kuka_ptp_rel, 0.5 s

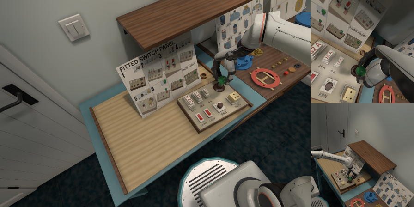R joints 25 8 101 -10 63 -41, 550 -196 121, -31 1 -95, 95 -8 -31, 36, tips 19 36 176, 34 93 178, 9 95 178, -15 61 79, -31 60 72. Torso joints 370. Base. Camera 261 285 701, 49 -17 -85, -46 -89 -9

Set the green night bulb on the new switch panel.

PTP_REL {A1 -3.95, A2 -0.77, A3 0.99, A4 -18.21, A5 2.81, A6 52.31}
GRIP(21.4)
